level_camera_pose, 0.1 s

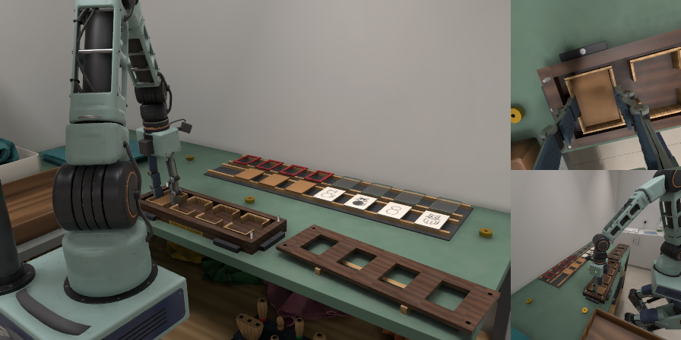R -248 478 1118, 3 100 4, 79 0 -62, 55. Base. Camera 512, -1 35 94, 100 3 0
R438620529503600504579500438055 B500500500

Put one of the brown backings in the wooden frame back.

R438620529503600504579501438065
